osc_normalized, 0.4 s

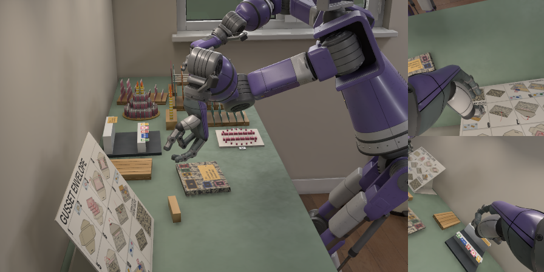R 542 -80 271, 25 23 -94, 69 64 34, 0, tips 33 78 94, 28 110 121, 5 40 64, -10 38 59. L 451 539 240, 59 58 -56, 43 37 82, 23, tips 15 -28 124, 24 -66 125, 7 -66 125, -10 -41 66. Base. Camera 132 1612 730, 21 -90 -37, -98 -22 -1

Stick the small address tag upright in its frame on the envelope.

[0.000, 0.000, 0.000, 0.000, 0.000, 0.000, 1.00, 0.000, 0.000, 0.000, 0.000, 0.000, 0.000, 0.000, 0.000, 0.000, 0.000, 0.000, 0.000, 0.026, -0.031, -0.027, -0.006, -0.040, 0.032, 0.53, 0.000, 0.000, 0.000, 0.000, 0.000, 0.000, 0.000, 0.000, 0.000, 0.000, 0.000, 0.000, 0.000, 0.000, 0.000]
